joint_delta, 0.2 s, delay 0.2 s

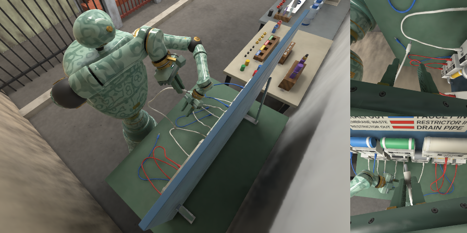R joints 133 5 -92 79 137 -101 89, 470 57 1360, 42 14 -90, 30 -95 0, 13. L joints 69 53 -79 101 133 -75 132, 418 153 1013, -16 -64 -75, 97 -26 1, 40. Torso joints 414. Base. Camera 749 -261 1859, -37 36 -86, 76 64 -6

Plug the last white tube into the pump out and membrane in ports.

R500500500500501500500487 L441424504383542472373500 B500500500
